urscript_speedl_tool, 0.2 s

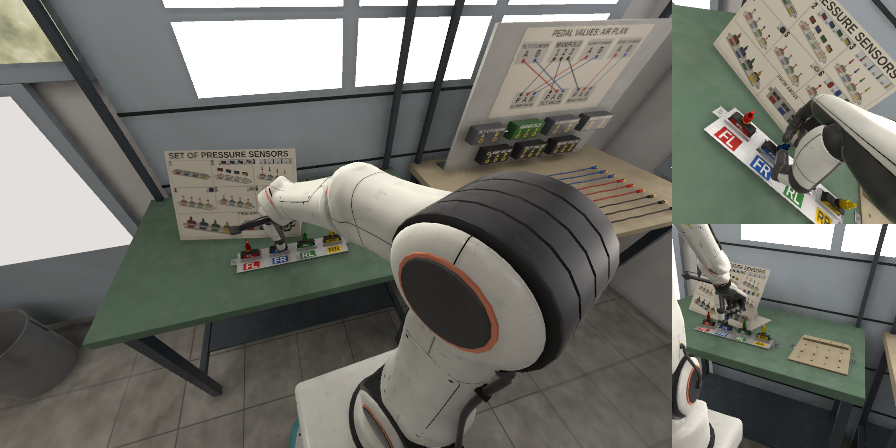R -186 574 508, 0 100 0, -42 0 91, 6, tips 24 47 154, 25 86 156, 9 61 105, -14 57 94, -30 55 84. Base. Camera 1492, 0 70 72, 100 0 0

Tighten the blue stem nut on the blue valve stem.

speedl(in_tool([-0.001, 0.002, 0.000, 0.00, 0.00, -0.63]), a=5)
rq_move(244)
set_thumb([0.000, 0.000, 0.000])
set_index([0.000, 0.000, 0.000])
set_middle([0.000, 0.000, 0.000])
set_ring([0.000, 0.000, 0.000])
set_little([0.000, 0.000, 0.000])
set_base([0.000, 0.000, 0.00])
